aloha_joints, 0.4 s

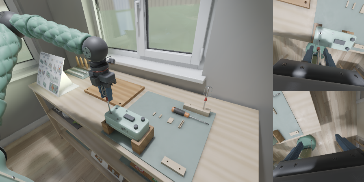R joints -3 118 22 115 -57 93 -148, 564 -478 317, 0 0 -100, 0 -100 0, 110. L joints 136 42 -112 130 122 -78 83, 514 104 223, 0 1 -100, 9 -100 -1, 34. Torso joints 452. Base. Camera 263 -335 553, 60 59 -54, 67 -74 -7
[2.377, 0.737, -1.958, 2.277, 2.132, -1.367, 1.455, 0.31, -0.053, 2.056, 0.378, 2.010, -1.003, 1.620, -2.580, 1.00, 0.452, 0.000, 0.000, 0.000]

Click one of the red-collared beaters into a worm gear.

[2.364, 0.737, -1.965, 2.286, 2.113, -1.355, 1.462, 0.00, -0.053, 2.056, 0.378, 2.010, -1.003, 1.620, -2.580, 1.00, 0.452, 0.000, 0.000, 0.000]
